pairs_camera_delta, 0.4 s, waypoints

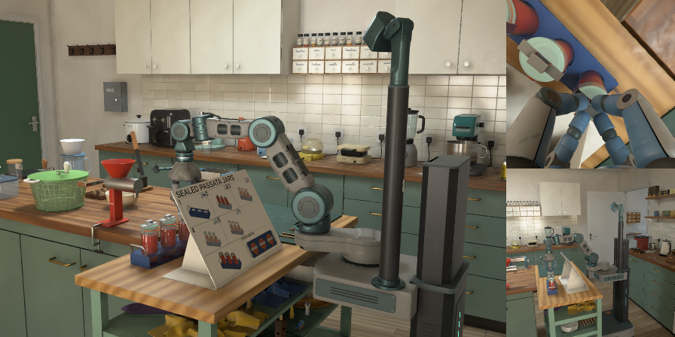R -229 131 1770, -1 98 17, 56 -14 82, 17, tips 0 -17 157, 14 0 157, 0 19 157, -14 0 157. Base. Camera 578, 1 -99 -17

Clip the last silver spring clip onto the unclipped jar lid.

position x=-1 y=+11 z=+2 grip=-15 thumb thumb_x=+0 thumb_y=+5 thumb_z=-2 index index_x=-7 index_y=+0 index_z=-4 middle middle_x=+0 middle_y=-8 middle_z=-4 ring ring_x=+7 ring_y=+0 ring_z=-4 | base forward=+0 left=+0 turn_left=+0.0
